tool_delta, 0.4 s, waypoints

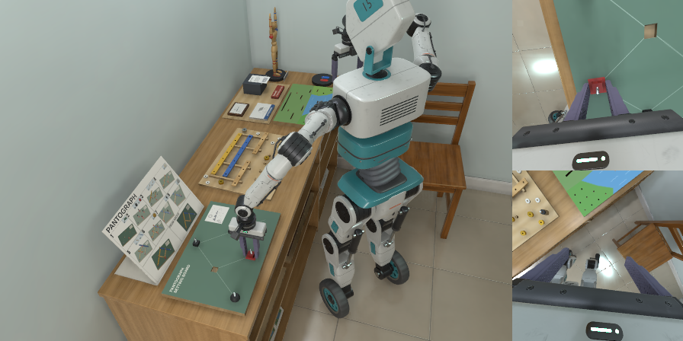R 345 1012 1784, 0 100 0, 88 0 47, 128. L -121 1307 1016, 0 100 0, -95 0 30, 36. Base. Camera 1344, -5 66 75, 100 8 0

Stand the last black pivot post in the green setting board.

L494501454500500501500 B500500500
